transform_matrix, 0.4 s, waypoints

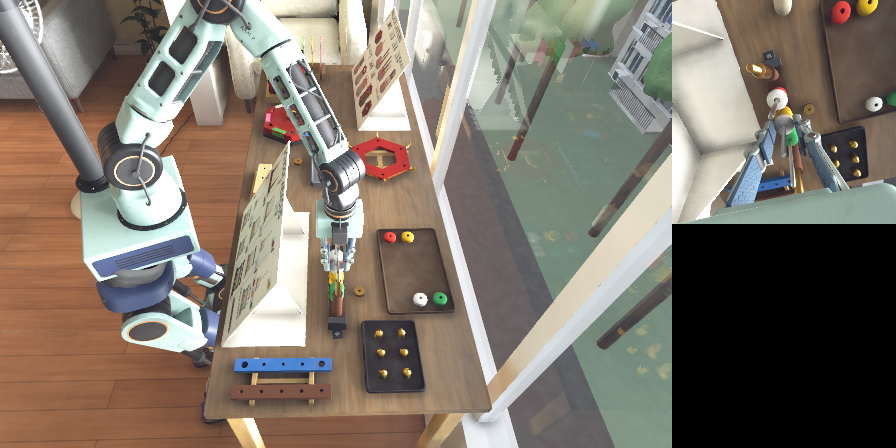R 385 -232 120, -1 0 -100, 93 -37 -1, 33. Base. Camera 140 -758 921, 27 60 -75, 92 -39 2
matrix: 0.370 0.929 -0.006 0.385 0.929 -0.370 0.003 -0.232 0.001 -0.007 -1.000 0.120; gripper: 0.033
base: 0.000 0.000 0.000

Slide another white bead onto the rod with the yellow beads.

matrix: 0.370 0.929 0.002 0.385 0.929 -0.370 0.005 -0.231 0.005 0.000 -1.000 0.111; gripper: 0.048
